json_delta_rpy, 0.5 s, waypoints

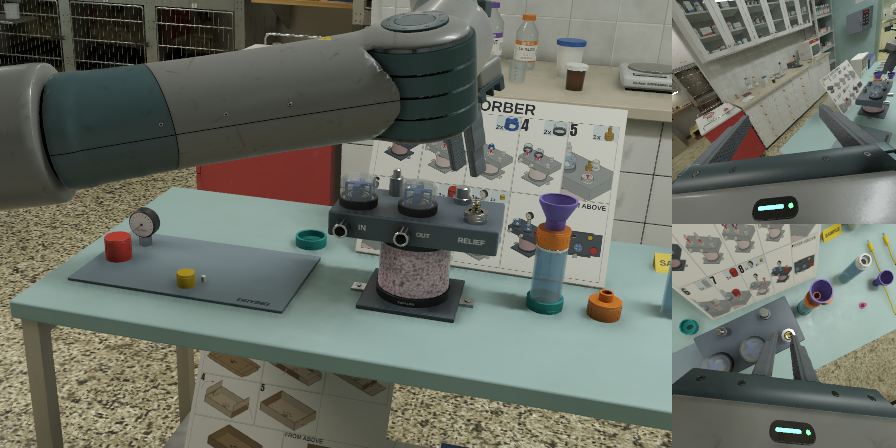R 689 -560 237, 29 -15 -95, -42 -91 1, 24. L 601 181 443, 83 -51 -20, -55 -82 -17, 128. Base. Camera -390 -825 575, 85 37 -37, 41 -91 3

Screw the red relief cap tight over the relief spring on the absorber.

{"right": {"position": {"x": -27.5, "y": 202.7, "z": -3.0}, "rotation": {"roll": 1.0, "pitch": 6.5, "yaw": 16.0}, "grip": 0.47}, "left": {"position": {"x": 0.1, "y": 0.6, "z": -0.2}}, "base": {"forward": -0.1, "left": 0.0, "turn_left": 0.0}}
